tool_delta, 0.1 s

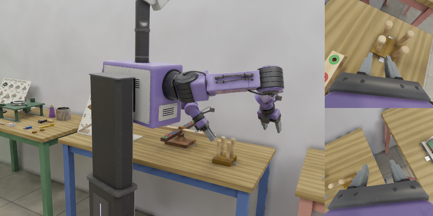R 560 410 1444, 40 82 41, 71 0 -70, 61. L 295 521 1606, 59 79 -16, -26 -1 -97, 37. Base. Camera 636, 1 22 98, 100 -3 0

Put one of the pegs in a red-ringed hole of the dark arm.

R500500500 L502500518501501500500 B500500500
